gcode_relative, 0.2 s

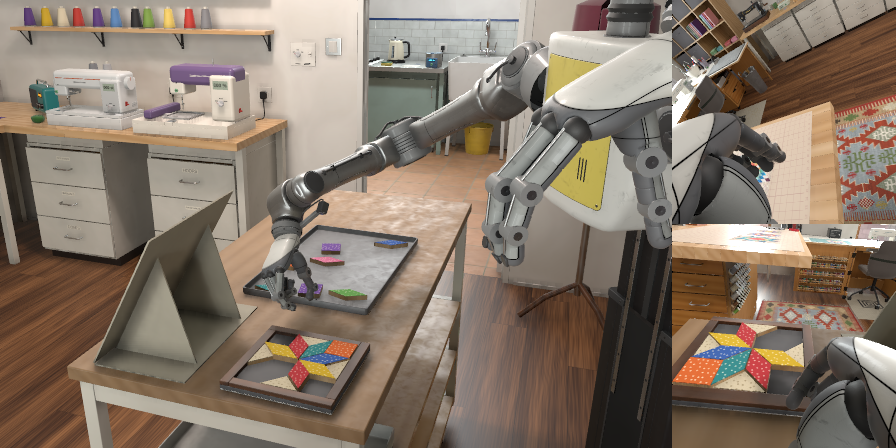R 548 -208 51, -36 34 -87, 67 74 1, 27, tips 15 21 123, 17 81 123, 7 47 80, -11 43 71. L 404 541 481, 0 0 -100, -100 0 0, 104, tips 9 10 133, 25 -112 135, 7 -113 135, -11 -113 131. Base. Camera 645 951 651, -13 -93 -35, -99 14 0

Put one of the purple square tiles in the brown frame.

T1 G91 G1 X-6.6 Y-44.7 Z-0.4 A-0.5 B-0.3 C7.0 S26.6
